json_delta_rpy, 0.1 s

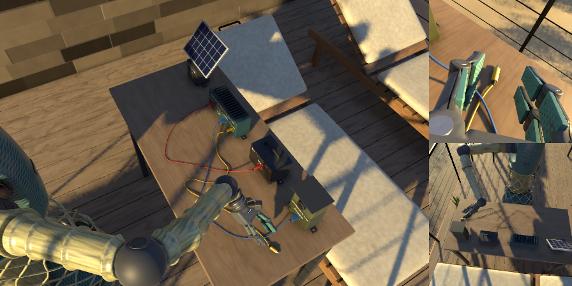R 814 -587 79, 29 -75 -60, -93 -36 1, 52. Base. Camera 411 -889 1277, 31 50 -81, 86 -51 1

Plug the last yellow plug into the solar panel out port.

{"arm": {"position": {"x": 0.3, "y": -0.3, "z": -0.7}, "rotation": {"roll": -0.1, "pitch": 0.0, "yaw": -0.1}}}
